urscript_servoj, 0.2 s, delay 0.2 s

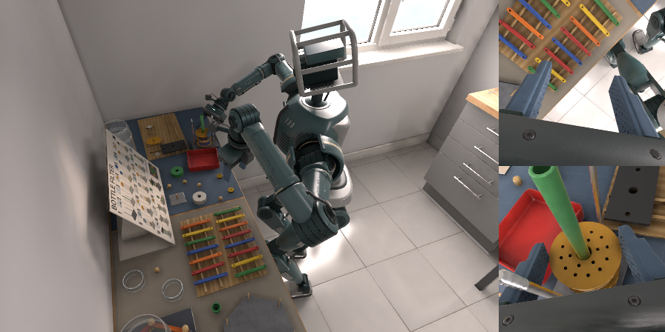R joints 78 80 -96 116 -77 21 -27, 477 -238 95, 55 62 -56, 74 -67 0, 71. L joints 150 72 -105 121 -54 106 14, 303 287 342, 13 -11 -99, -64 -77 0, 59. Torso joints 335. Base. Camera 268 934 979, -1 -72 -69, -100 0 2
servoj([1.3608, 1.3903, -1.6754, 2.0328, -1.3412, 0.3671, -0.4775]) # right
rq_move(90) # right
servoj([2.6142, 1.2590, -1.8380, 2.1031, -0.9368, 1.8544, 0.2507]) # left
rq_move(118) # left
set_torso([0.335])
set_base([0.000, 0.000, 0.0000])

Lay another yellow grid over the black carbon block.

rq_move(65) # right
rq_move(119) # left
set_base([0.000, 0.000, 0.0002])
